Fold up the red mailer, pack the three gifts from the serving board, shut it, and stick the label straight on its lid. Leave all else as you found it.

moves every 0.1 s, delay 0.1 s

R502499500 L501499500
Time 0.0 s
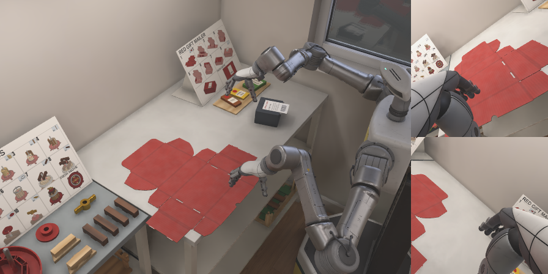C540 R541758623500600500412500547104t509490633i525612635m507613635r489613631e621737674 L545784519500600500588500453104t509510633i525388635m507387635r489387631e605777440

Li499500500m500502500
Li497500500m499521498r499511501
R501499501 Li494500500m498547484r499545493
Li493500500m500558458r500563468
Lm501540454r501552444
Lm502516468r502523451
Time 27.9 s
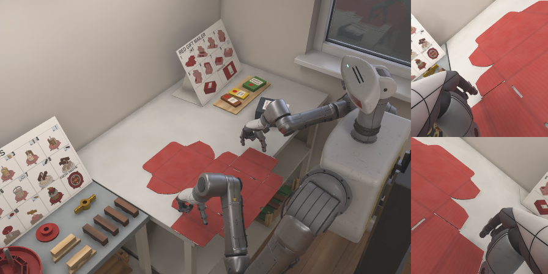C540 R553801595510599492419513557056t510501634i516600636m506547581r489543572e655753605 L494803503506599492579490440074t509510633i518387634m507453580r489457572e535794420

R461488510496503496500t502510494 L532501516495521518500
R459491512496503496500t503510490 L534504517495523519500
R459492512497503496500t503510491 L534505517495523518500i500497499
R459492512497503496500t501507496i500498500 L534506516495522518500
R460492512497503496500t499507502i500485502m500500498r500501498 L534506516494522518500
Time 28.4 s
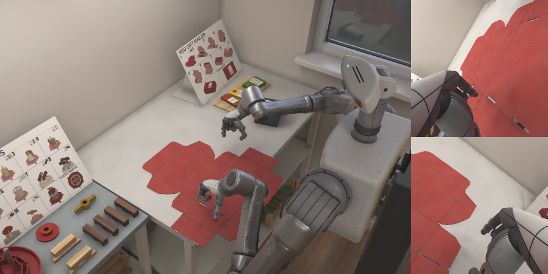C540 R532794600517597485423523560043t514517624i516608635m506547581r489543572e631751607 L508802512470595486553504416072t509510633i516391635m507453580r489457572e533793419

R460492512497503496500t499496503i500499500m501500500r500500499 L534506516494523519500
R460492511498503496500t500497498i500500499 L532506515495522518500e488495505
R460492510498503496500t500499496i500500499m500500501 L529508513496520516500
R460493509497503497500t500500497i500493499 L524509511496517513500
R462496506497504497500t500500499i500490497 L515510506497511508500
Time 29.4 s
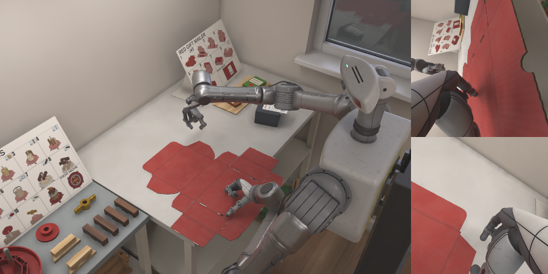C540 R492790608530591470435542563030t515519622i516584626m507547580r489543571e583738595 L527810523431572500506505400073t509510633i516390635m507453580r489457572e529792420

R496525503t500501500i500496499 L502504498505500506500
R498527503t500502500 L501504499505500506500i501497499
R500528500t500504500 L501504499504500504500
R502526498t500510499i501490497m500500498r500501499 L501503499503500503500i501496499
R507520494t501519496i503480493m500500496r500500497 L500503499i502496499
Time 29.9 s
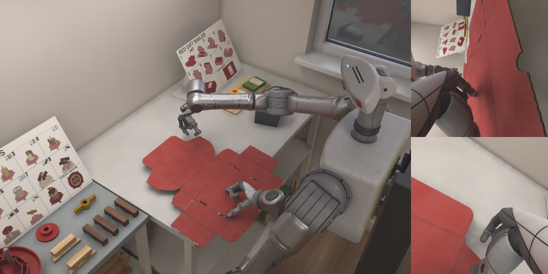C540 R489803609530590470436543564025t515522622i517578623m507547580r489543571e578742589 L527811523424564505504512401074t509511633i515390635m507453580r489457572e531792418

R513512491t500499500i500503501m500500501r500500501e513510506 L500503499502500501500i502496499
R518506488t499495501i498509503m500500502 Lt500498500i502497499
R517501488t498490502i498512504 Lt500498501
R511500492t499494501 Li502499500
R504499497t500497500
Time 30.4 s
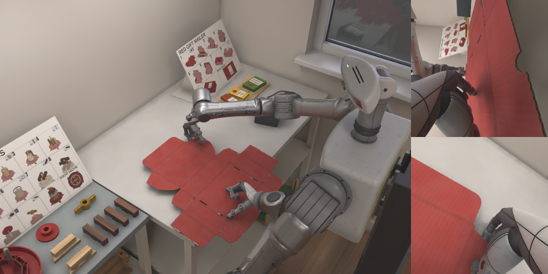C540 R496808605529591470436542564022t515524622i517578624m507547580r489543572e586748593 L527811523422563505504513401075t509511632i516387634m507453580r489457572e531792418

Rt500499500 Lt500497501
Rt500501500
L499503499501500499500i502500500
R501498499 L499503499498500495500t500497501
R502498498 L498503500496500492500e495498504
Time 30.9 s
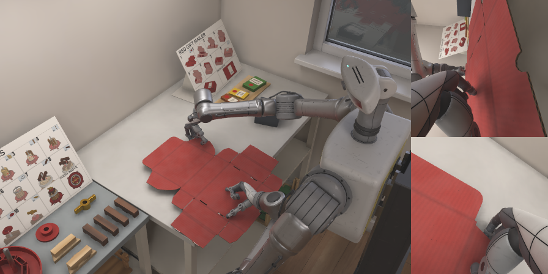C540 R496808604530591470436542564024t515522622i517578624m507547580r489543572e586748593 L527811523423563505504513401075t509511633i516386634m507453580r489457572e531792418

R502498498 L498504500495500491500i503501501
R503493498 L498504500495499492500t500497501i503502501
R507473495502500502500 L499505500496499494500
R512453491505499505500i500500499
R519445488508496508500 Lt500496501i504503501
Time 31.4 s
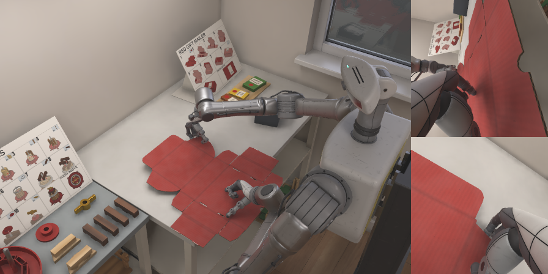C540 R498801603527592472435539565024t515522622i517579624m507547580r489543572e592747597 L527811523431573500505505400076t509511633i515386633m507453580r489457572e529792420

R525447484509491510500 Li505503502
R531452481510485511500i500498499e542493522 Lt501496501
R536457479509480512500 L499505499i507504502
R542463477508477513500i500496500 Li507505502
R546468475506475513500
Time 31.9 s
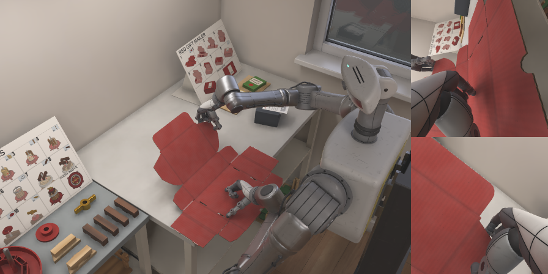C540 R512776595511599493415513551025t515523622i517581623m507547580r489543572e615744608 L527811523431573501505506400075t509511633i514386633m507453580r489457572e529791420

R549475473505473512500 Lt501495501i508506502
R550482472503470512500i501496499
R552491472501467511500 Li508506503
R553498471500465511500 Li507508503
R552506471498464510500 Lt501493501i507510503
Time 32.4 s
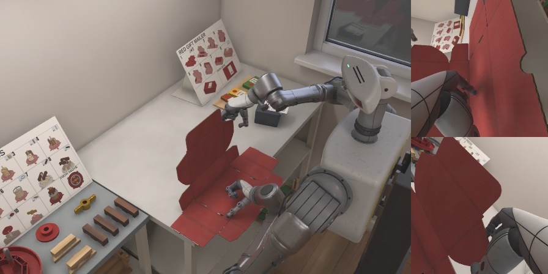C540 R537767582489599501401489502024t515523622i517578623m507547580r489543572e652739612 L527811523431572500505506400076t509512632i516386633m507453580r489457572e529791420

R549513472497465510500i500498499 Lt501494501i506511503
R543519474496468509500 L500506498499500499500i506512504
R536522477495473508500 Li506514504
R530523481495479506500 Li506515504
R525523484496484504500i500500501
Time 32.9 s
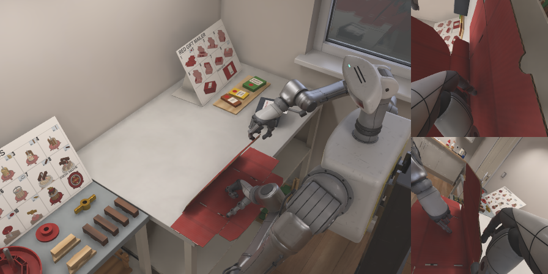C540 R559775569476596486418472451023t515523622i517577623m507547580r489543572e676722610 L527811523431572500505505400075t509511632i517387634m507453580r489457572e529791420

R520521486498491502500
R511513491499499500500 Li505514504
R490493505501510496500i500501500
R468474518503520493500
R456465525504525492500
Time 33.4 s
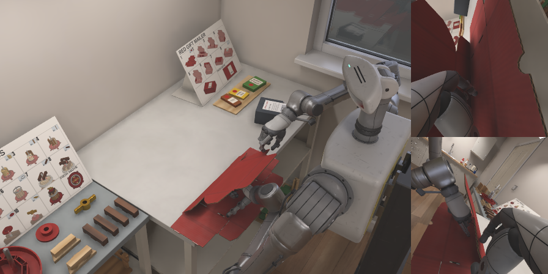C540 R564780566476596483421470447023t515523622i517577624m507547580r489543572e678723609 L527811523431572500505505400074t509511632i517389635m507453580r489457572e529791420

R454467527504527492500i500501500
R453475527503531492500 Li504512503
R451484526502534491500
R449494526501535490500
R448502526500534489500
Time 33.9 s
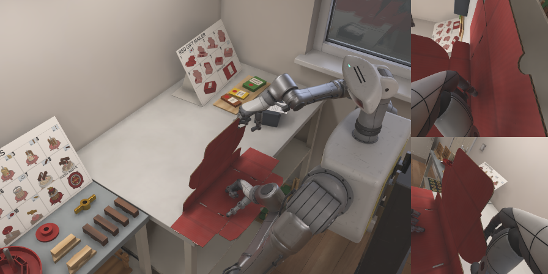C540 R538767581489599498401489498024t515523622i517579623m507547580r489543572e646740613 L527811523431572500505505400073t509511632i517390635m507453580r489457572e529791420

R448510527499532488500
R455513529499529488500 L499504498t501491503i501511503
R481509535499519492500 L499493498t502490502i500509501
R509502539500509496500 L497482498499500498500i500507501
R527497533501502500500 L493475500498504493500t501493500e483491506
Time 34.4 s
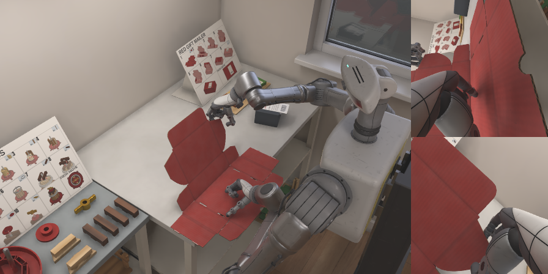C540 R520772595506600496409507541024t515523622i517579623m507547580r489543572e623743610 L527810523432573500505505400066t509506634i517395636m507453580r489457572e529792421

R532496519502498503500 L488475503496508487500t500498499i499501499
R529497500502495505500 L479480505494513480500t500497499
R525498487503493506500 L473485507493517474500i500503500
R524499481503492506500 L470488507493519471500t500488501i500510501m500500499r500500499
R525499481502492505500 L470488508493519470500t500499501i500501500m500501500
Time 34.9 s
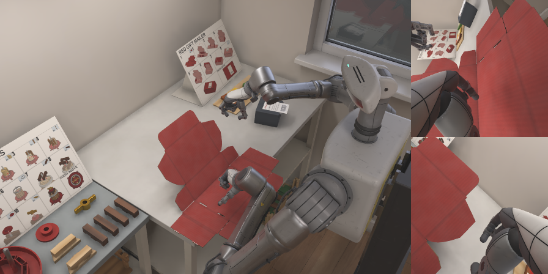C540 R533771602501600499407501537024t515523622i517579623m507547580r489543572e641740613 L520801525454589503488497401055t511498633i516400636m507453580r489457572e514782421

R526498482502492505500 L470488508492519470500
R523498483502493505500 L472488508493517473500t499505499i500496499m500500501
R514500489501496503500 L482491505497510482500
R505500495
hold
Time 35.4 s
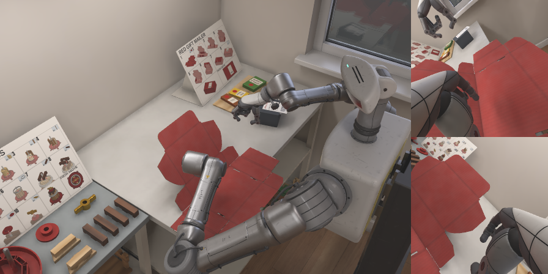C540 R544770595491600503404491526024t515523622i517579623m507547580r489543572e657740611 L508796529500600500457500410053t511497634i516402635m507453581r489457571e492761421

hold
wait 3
R501500499
L500500499
hold
L501500499
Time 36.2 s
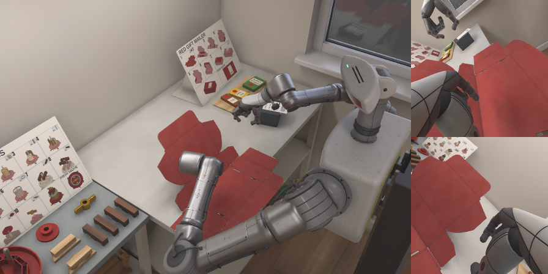C540 R544770595492600502404492526024t515523622i517579623m507547580r489543572e657740611 L508796529500600500458500409054t511497633i516402635m507453581r489457571e493761421

hold
B495498500
B482494499
R502498498500500501500 B467489497
B456485496
B454484496
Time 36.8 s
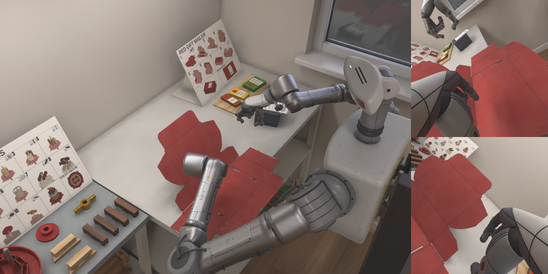C540 R550771593492600502404492526024t515523622i517579623m507547580r489543572e665740609 L514797528501600500457500410054t511497633i516402635m507453581r489457571e499761420

B460487497
B474492497
hold
hold
hold
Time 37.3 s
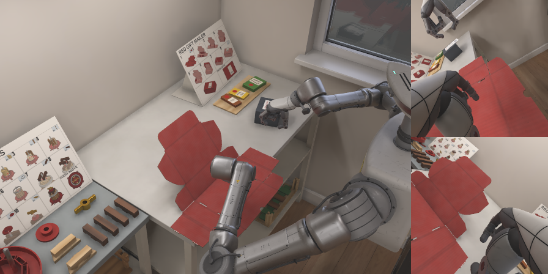C540 R571770588491600502404491527024t515523622i517579623m507547580r489543572e683741603 L534796524499600500456500410054t511497633i516401635m507453581r489457571e516761416

hold
hold
hold
hold
hold
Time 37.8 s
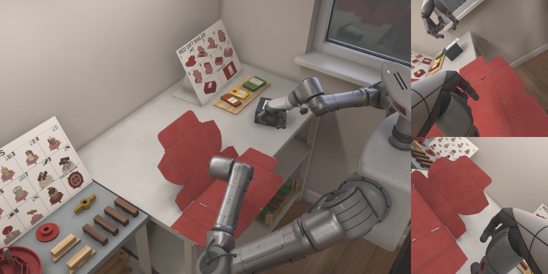C540 R570770589491600502404491527024t515523622i517579623m507547580r489543572e683741603 L533796524500600500456500410054t511497633i516401635m507453581r489457571e515761416

hold
hold
R503511475500493505500 L494503501
R505523452500485511500 L487508504
R506529440500482514500 L483510505
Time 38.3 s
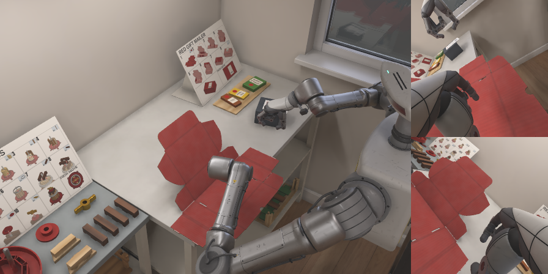C540 R570772586489599502404489524024t515523622i517579623m507547580r489543572e684743602 L531797524500600500456500410054t511497633i516401635m507453581r489457571e515761416

R506529440500482514500 L483509505
R505530441500482513500 L483509505
R505531441499481513500 L483509506
R505531441499481513500 L483510506
R505530443499482513500 L483510505
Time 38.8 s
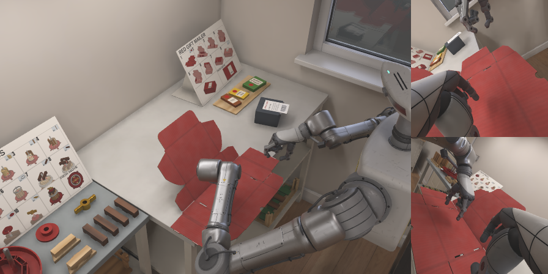C540 R572787555466594494406466492024t515523622i517579623m507547580r489543572e695762586 L522802527500600500456500410054t511497633i516401635m507453581r489457571e514760419

R502530448499485512500 L486510504
R498530456499488509500 L489509503
R493529468500493505500 L494510502
R489528477500497502500 L497510500
R487527483 L500510499
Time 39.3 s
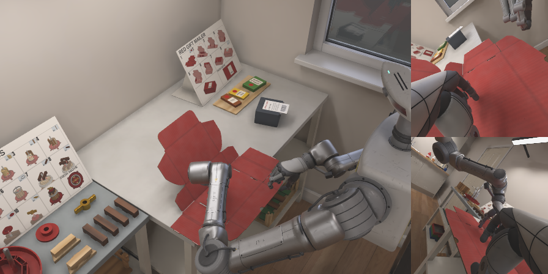C540 R571803531453587484418450472024t515523622i517579623m507547580r489543572e698775572 L515808530500600500456500410054t511497633i516401635m507453581r489457571e514760422

R486526484 L501510499
R485520491 L501512499
R483514499 L500514498t500499501
R482507508 L500514498
R482500511500500499500 Lt500498501
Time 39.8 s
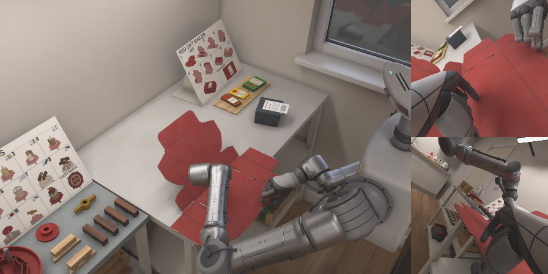C540 R563815525453587484418450471024t515523622i517579623m507547580r489543572e689784565 L515809530500600502456501410054t511498633i516402635m507453581r489457571e515761422

R485485510502500495500 Li500498501
R489472506503500490500
R489466507504503487500 Lt500497500
R485468511504506486500t501503500 Li501497500
R480472516504508486500t501504499
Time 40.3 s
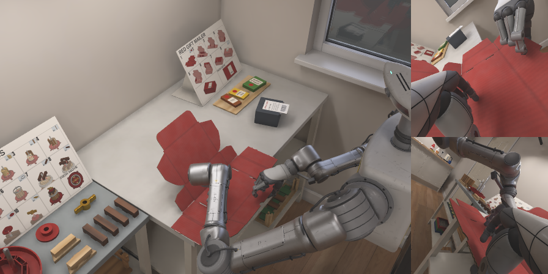C540 R557805529465593489411463472027t515520623i517579623m507547580r489543572e674780575 L515809530499600502457501410054t511497634i515402636m507453581r489457571e515761422

R476478520504508487500t501505499
R474484523503509491500 Li502498500
R474491524502510495500t501505499
R475500523501512498500t501505499 Li503499500
R477506523500513499500 Lt500499501
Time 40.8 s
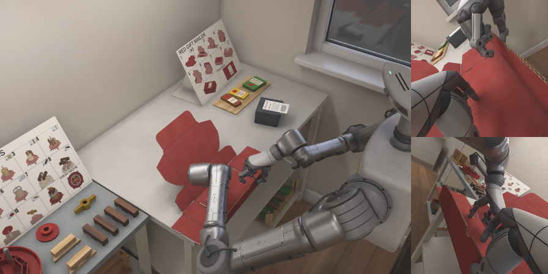C540 R545798539479598497403479486025t515522622i517579623m507547580r489543572e657777579 L515809530499600501457501410053t511496634i515401635m507453581r489457571e515761422

R483513516500510500500
R490516510501506500500 Li504499500
R495519505501503500500 L502514497499501499500i504499500
R498519502
R498517501500501500500 Li503500501
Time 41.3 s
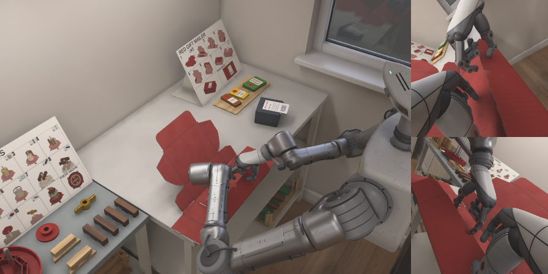C540 R539804545479598500402479499021t516525619i517579623m507547580r489543572e654781574 L515809530499600501457500410054t511496634i516400635m507453581r489457571e515761423

Rt500500503 Lt500499500
R498513501t499498504 Li503501501
hold
Rt499497505 Li503501501
Rt499496505 L501514497
